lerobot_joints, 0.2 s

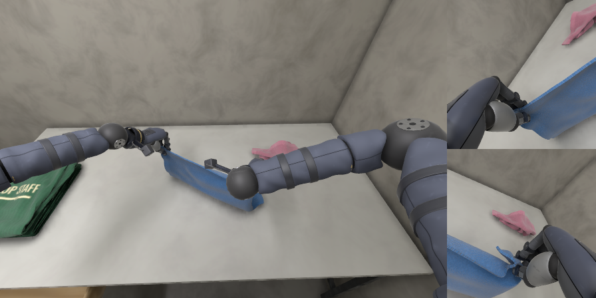R joints 87 22 -112 114 39 -100 129, 504 -99 973, 16 -9 -98, 84 -51 18, 0, tips 14 36 125, 22 50 126, 2 48 126, -13 47 122, -27 49 110. L joints 78 52 -96 89 70 -28 15, 640 218 972, 16 -9 -98, -84 51 -18, 0, tips 16 -41 125, 23 -53 127, 4 -54 126, -13 -47 122, -28 -49 109. Torso joints 779. Base. Head 0 45. Camera 131 0 1493, 71 0 -71, 0 -100 0
{"right_j1.pos": 86.6, "right_j2.pos": 22.3, "right_j3.pos": -111.9, "right_j4.pos": 114.2, "right_j5.pos": 39.2, "right_j6.pos": -100.0, "right_j7.pos": 129.2, "right_grip.pos": 0, "right_thumb_x.pos": 14.2, "right_thumb_y.pos": 35.5, "right_thumb_z.pos": 124.6, "right_index_x.pos": 21.7, "right_index_y.pos": 50.5, "right_index_z.pos": 125.7, "right_middle_x.pos": 1.8, "right_middle_y.pos": 48.3, "right_middle_z.pos": 126.2, "right_ring_x.pos": -12.5, "right_ring_y.pos": 47.0, "right_ring_z.pos": 121.8, "right_little_x.pos": -27.1, "right_little_y.pos": 49.2, "right_little_z.pos": 109.7, "left_j1.pos": 77.8, "left_j2.pos": 51.8, "left_j3.pos": -95.9, "left_j4.pos": 89.0, "left_j5.pos": 70.3, "left_j6.pos": -27.7, "left_j7.pos": 15.5, "left_grip.pos": 0, "left_thumb_x.pos": 15.6, "left_thumb_y.pos": -41.2, "left_thumb_z.pos": 125.4, "left_index_x.pos": 23.4, "left_index_y.pos": -53.2, "left_index_z.pos": 126.6, "left_middle_x.pos": 3.6, "left_middle_y.pos": -53.6, "left_middle_z.pos": 126.3, "left_ring_x.pos": -13.0, "left_ring_y.pos": -46.9, "left_ring_z.pos": 121.8, "left_little_x.pos": -27.6, "left_little_y.pos": -48.7, "left_little_z.pos": 109.0, "t1.pos": 778.9, "forward.pos": 0.0, "left.pos": 0.0, "turn_left.pos": 0.0, "pan.pos": -0.1, "tilt.pos": 45.0}

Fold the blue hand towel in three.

{"right_j1.pos": 83.9, "right_j2.pos": 20.3, "right_j3.pos": -112.1, "right_j4.pos": 114.3, "right_j5.pos": 39.0, "right_j6.pos": -102.8, "right_j7.pos": 132.4, "right_grip.pos": 0, "right_thumb_x.pos": 19.2, "right_thumb_y.pos": 69.1, "right_thumb_z.pos": 108.9, "right_index_x.pos": 19.2, "right_index_y.pos": 31.9, "right_index_z.pos": 116.5, "right_middle_x.pos": 4.8, "right_middle_y.pos": 38.4, "right_middle_z.pos": 120.8, "right_ring_x.pos": -12.5, "right_ring_y.pos": 46.5, "right_ring_z.pos": 121.7, "right_little_x.pos": -27.8, "right_little_y.pos": 49.9, "right_little_z.pos": 109.6, "left_j1.pos": 75.7, "left_j2.pos": 54.1, "left_j3.pos": -96.0, "left_j4.pos": 91.7, "left_j5.pos": 66.9, "left_j6.pos": -26.6, "left_j7.pos": 17.6, "left_grip.pos": 0, "left_thumb_x.pos": 18.6, "left_thumb_y.pos": -75.5, "left_thumb_z.pos": 107.9, "left_index_x.pos": 19.0, "left_index_y.pos": -32.7, "left_index_z.pos": 117.3, "left_middle_x.pos": 4.7, "left_middle_y.pos": -42.2, "left_middle_z.pos": 120.4, "left_ring_x.pos": -13.0, "left_ring_y.pos": -46.8, "left_ring_z.pos": 121.8, "left_little_x.pos": -27.5, "left_little_y.pos": -48.6, "left_little_z.pos": 109.0, "t1.pos": 778.9, "forward.pos": -0.2, "left.pos": 0.0, "turn_left.pos": 0.0, "pan.pos": -0.1, "tilt.pos": 45.0}
